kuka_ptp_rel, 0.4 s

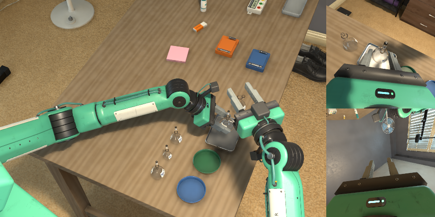R joints 46 51 -32 105 -69 33 141, 673 -202 356, 54 84 0, -84 54 0, 40. L joints 55 2 -52 66 55 -55 162, 747 -143 72, 37 -65 -66, -87 -49 0, 48. Torso joints 616. Camera 64 -451 1155, 46 38 -80, 59 -81 -5

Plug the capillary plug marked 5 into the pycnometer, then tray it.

L: PTP_REL {A1 -0.62, A2 -0.32, A3 -0.06, A4 -1.02, A5 -0.05, A6 0.96, A7 -0.90}
L: GRIP(42.7)
